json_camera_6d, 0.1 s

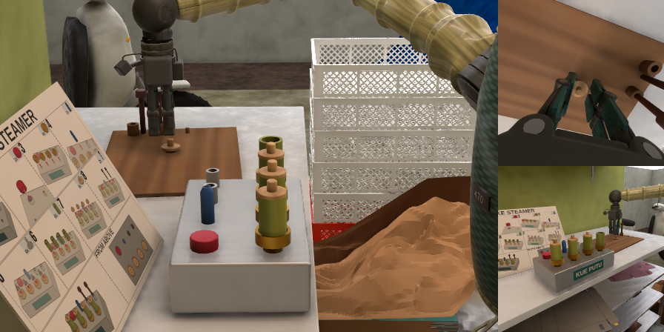R -178 -85 1687, 2 93 36, -6 -36 93, 28. Camera 581, -2 -94 -35
{"arm": {"position": [-0.178, -0.085, 1.687], "rotation": [-0.998, 0.039, -0.050, -0.061, -0.356, 0.933], "gripper": 0.028}}

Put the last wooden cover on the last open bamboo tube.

{"arm": {"position": [-0.178, -0.071, 1.693], "rotation": [-0.998, 0.038, -0.050, -0.060, -0.355, 0.933], "gripper": 0.028}}
